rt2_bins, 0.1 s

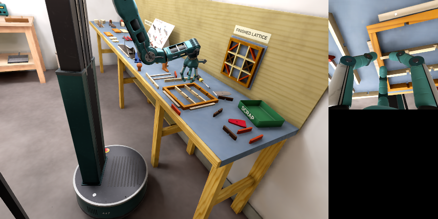R 493 196 921, 1 2 -100, -31 -95 -2, 31, tips 0 -24 152, 20 12 152, -21 12 152. Base. Camera 217 -885 1393, 11 83 -55, 99 -7 10

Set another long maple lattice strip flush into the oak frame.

0 123 143 128 127 128 152 202 128 128 128 128 128 128 128 128 128 128 128 128
